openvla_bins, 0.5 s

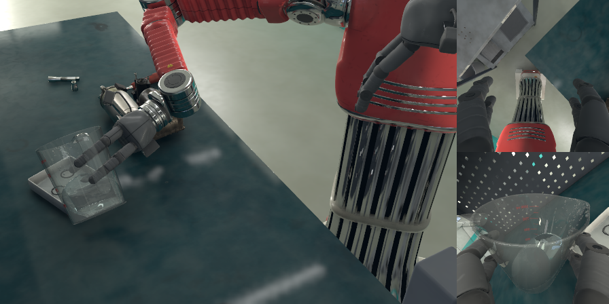R -257 36 897, -69 64 -35, -36 12 93, 113, tips 18 -62 147, 18 67 147, -18 61 147, -18 -60 147. L 251 -62 650, 0 81 59, -96 -18 23, 126, tips 18 74 147, 18 -74 147, -18 -74 147, -18 74 147. Camera 685, 0 -81 -59

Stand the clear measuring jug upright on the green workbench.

134 131 111 181 87 153 199 128 128 128 128 128 128 128 127 128 128 129 128 128 128 128 128 128 128 255 128 128 128 128 128 128 128 128 128 128 128 128
